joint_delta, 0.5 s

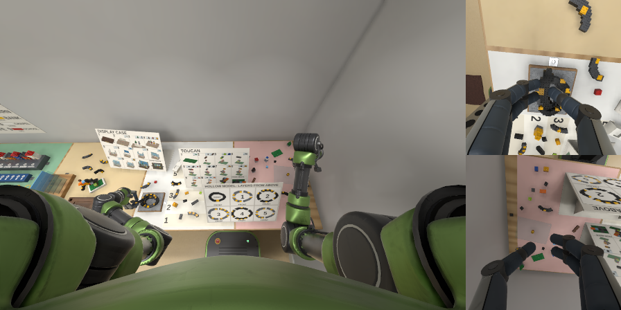R joints 8 2 121 -38 -103 -126, 450 -343 335, 0 0 -100, -21 98 0, 23, tips 0 -21 146, 12 19 147, -12 19 147. L joints 63 4 77 38 -66 107, 332 575 101, 0 0 -100, 100 1 0, 12, tips 0 16 146, 12 -13 147, -12 -13 147. Torso joints 839. Base. Head 0 59. Camera 98 -2 1029, 51 0 -86, 0 -100 0

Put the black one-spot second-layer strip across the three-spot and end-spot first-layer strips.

R494501500496497503501t500500500i500500500m500500501 L501506490501501498488t500493498i500504499m500504499 B481452500
